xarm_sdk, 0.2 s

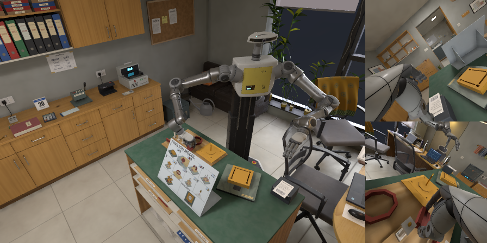R 354 -543 66, -10 6 -99, 52 85 0, 26, tips 14 20 134, 17 77 136, 7 48 69, -11 46 61. L 696 29 232, 28 -31 -91, -62 67 -42, 104, tips 9 10 133, 25 -112 135, 6 -113 135, -11 -113 131. Base. Camera 1665 -641 1183, -83 3 -56, 7 100 -5
right.set_servo_cartesian([354.1, -543.2, 65.7, 179.9, -6.7, 148.6])
right.set_gripper_position(212)
right.move_thumb(13.6, 20.2, 133.9)
right.move_index(16.6, 76.9, 135.6)
right.move_middle(7.0, 47.5, 68.6)
right.move_ring(-10.7, 45.6, 60.9)
left.set_servo_cartesian([696.4, 28.6, 232.0, -155.3, 0.0, -137.2])
left.set_gripper_position(850)
left.move_thumb(8.8, 10.0, 133.1)
left.move_index(24.9, -112.4, 134.9)
left.move_middle(6.5, -112.6, 135.3)
left.move_ring(-11.4, -113.2, 131.3)
base.move(0.0, 0.0, 0.0)

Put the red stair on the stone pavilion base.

right.set_servo_cartesian([372.2, -531.1, 89.4, 179.7, -5.2, 148.6])
right.set_gripper_position(87)
right.move_thumb(14.5, 35.6, 131.1)
right.move_index(18.3, 61.7, 132.3)
right.move_middle(7.0, 47.7, 68.3)
right.move_ring(-10.7, 45.7, 60.5)
left.set_servo_cartesian([696.6, 28.7, 231.8, -155.3, -0.1, -137.2])
left.move_thumb(8.8, 9.9, 133.1)
left.move_index(24.9, -112.5, 134.8)
left.move_middle(6.5, -112.5, 135.3)
base.move(-0.1, 0.0, 0.0)
